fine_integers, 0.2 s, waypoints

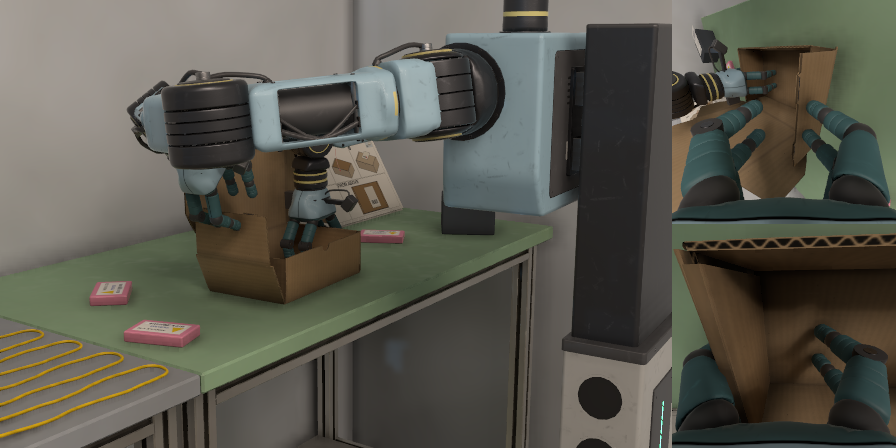R 470 -101 19, 0 -6 -100, -1 100 -6, 64, tips 18 -41 131, 19 39 130, -19 40 130, -19 -40 131. L 466 128 155, 2 -71 -70, -1 70 -72, 44, tips 19 31 131, 19 -30 131, -19 -30 131, -19 30 131. Base. Camera -431 1225 417, 53 -82 -20, -84 -54 0
47032,-10084,1891,192,-31374,942,6352,1847,-4072,13076,1857,3900,13039,-1857,4042,13026,-1857,-4000,13081,46595,12767,15505,-275,28825,-12130,4441,1881,3075,13086,1857,-2986,13119,-1857,-2985,13120,-1857,2957,13123,0,0,0

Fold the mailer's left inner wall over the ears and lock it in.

46975,-10132,1186,188,-31348,1274,6598,1847,-4172,13176,1857,4098,13148,-1857,3932,13045,-1857,-3944,13174,46517,19020,14641,-276,28916,-12036,3600,1881,2375,12986,1857,-2186,12919,-1857,-2185,12920,-1857,2157,12923,7,0,-1
